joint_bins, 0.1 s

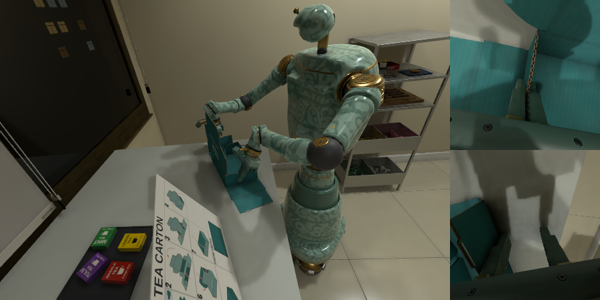R joints 50 27 -41 89 101 -138 -92, 508 -215 18, 0 1 -100, 2 -100 -1, 45. L joints 81 35 -98 113 70 -93 -65, 495 129 30, 49 2 -87, 2 -100 -1, 3. Torso joints 364. Base. Camera 673 800 631, -16 -82 -54, -95 27 -13

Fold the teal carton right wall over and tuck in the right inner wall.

127 127 128 127 126 130 126 104 128 128 128 128 128 128 128 8 128 128 128 128
